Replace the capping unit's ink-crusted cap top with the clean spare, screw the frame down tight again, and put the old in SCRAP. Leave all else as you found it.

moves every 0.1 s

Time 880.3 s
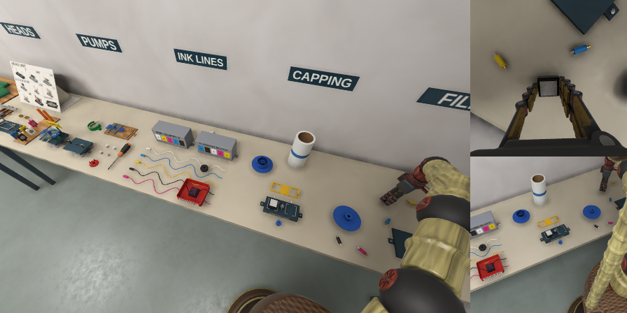C552 R693718357504600504409505460047e620606287

R483452498511496488500
R474458498513496487500
R466467497514495486500
R458477496514494486500
R453486496513494486500
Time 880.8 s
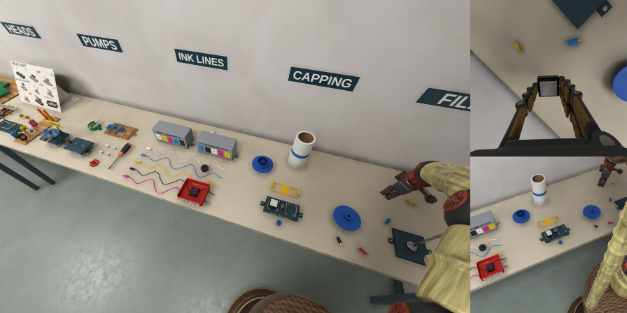C552 R681700357526592528417537457047e602576275

R451491496513493487500
R451496495512492488500
R450497495511490488500
R449498495509490489500
R448498495507489491500
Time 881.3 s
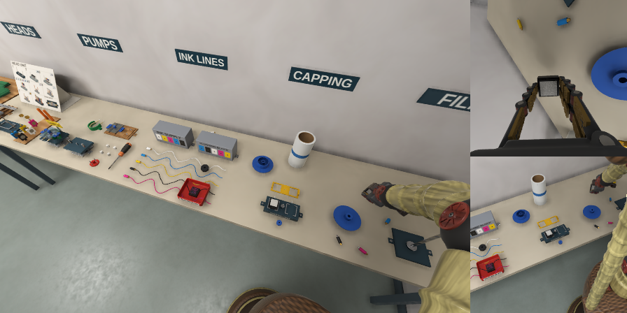C552 R656698355540577550435563457047e585566265

R446498496504489493500
R446498496501488495500
R447498495499488496500
R447499494496488499500
R447499494493488501500
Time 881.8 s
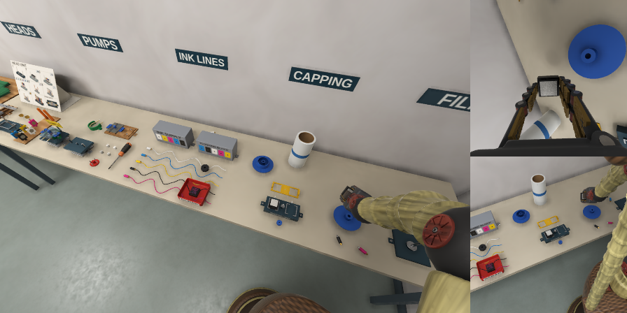C552 R629698352536572559451568446047e574562260

R447499494490488503500
R448499494488488505500
R449499494486489506500
R449498494484490507500
R448499494482492508500
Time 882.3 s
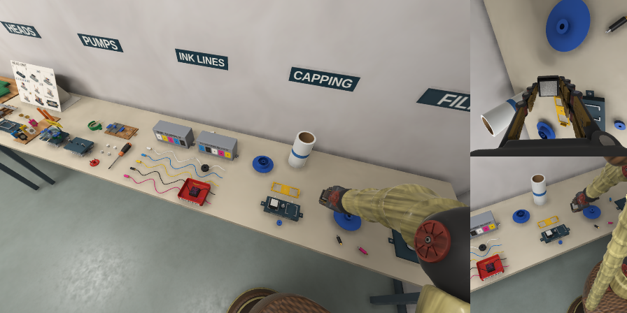C551 R603698349520586547459551424047e565555258

R447500494481493509500
R448503494480493509500
R451507494480494508500
R456515494480495507500
R464523494482496505500
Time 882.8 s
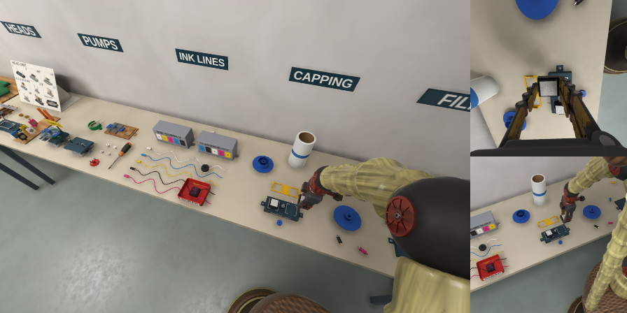C552 R577702347504598517464517408047e560555268

R475528495485497504500
R487528497490498503500
R495523498494499502500
R499516498
R500509497
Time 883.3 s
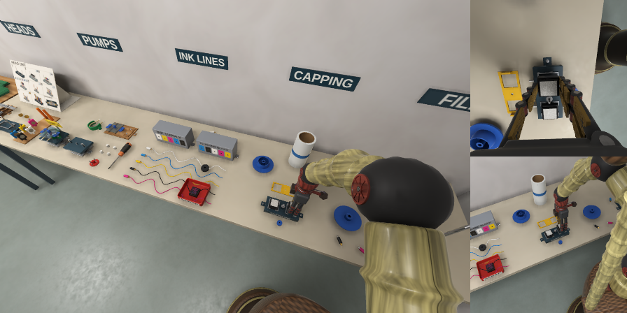C552 R570715345500600500467500406047e559564280

hold
R501499499
hold
hold
hold
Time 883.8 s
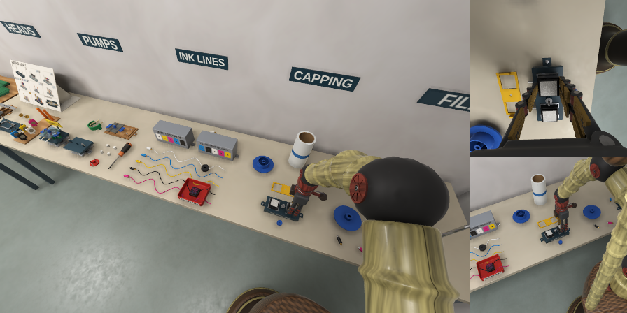C552 R570717345500600500467500406047e560564281

hold
R501498499
hold
hold
R501498498
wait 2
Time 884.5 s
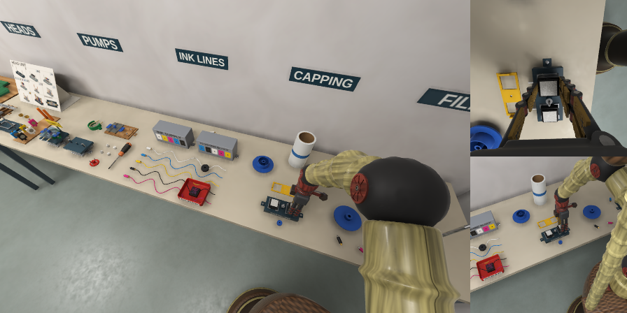C552 R570717345500600500467500406047e560564281

R499500499498499499500
R499502500495499497500
R499503500494500497500
R500503500495500497500
R500502499
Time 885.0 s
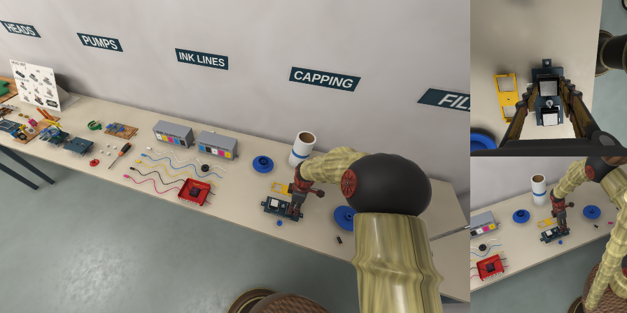C552 R570718345504600492468494406047e559567285

R500501498
R500500499
R500499500
R499499501
R499498501
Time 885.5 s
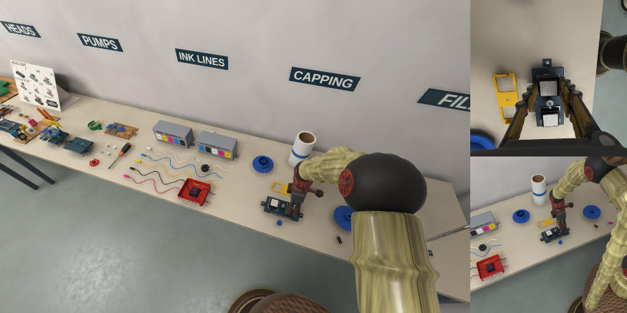C552 R570719346504600492468494406047e558568286

R499499500501500501500
R500499499503500502500
R501500499505500502500
R501500499505501502500
R501500498504500501500
